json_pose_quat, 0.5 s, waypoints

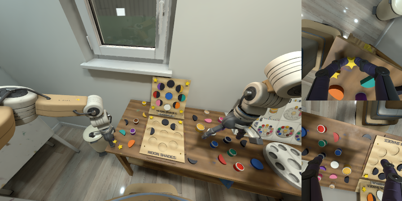R 310 -303 209, 0 0 -100, 0 100 0, 126, tips 0 -74 146, 0 74 147. L 372 231 16, 0 0 -100, 94 35 0, 11, tips 0 13 146, 0 -14 146. Base. Camera 101 0 621, 72 1 -69, 1 -100 0
{"right": {"position": [0.310, -0.303, 0.209], "rotation": [0.001, 0.000, -1.000, 0.000], "gripper": 0.126, "thumb": [0.000, -0.074, 0.146], "index": [0.000, 0.074, 0.147]}, "left": {"position": [0.372, 0.231, 0.016], "rotation": [0.000, -0.571, -0.821, -0.001], "gripper": 0.011, "thumb": [0.000, 0.013, 0.146], "index": [0.000, -0.014, 0.146]}, "base": [0.000, 0.000, 0.000]}

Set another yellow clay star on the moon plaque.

{"right": {"position": [0.310, -0.304, 0.208]}, "left": {"position": [0.367, 0.197, 0.047], "rotation": [-0.001, -0.575, -0.818, -0.001], "gripper": 0.000, "thumb": [0.000, 0.003, 0.142], "index": [0.000, 0.002, 0.139]}}
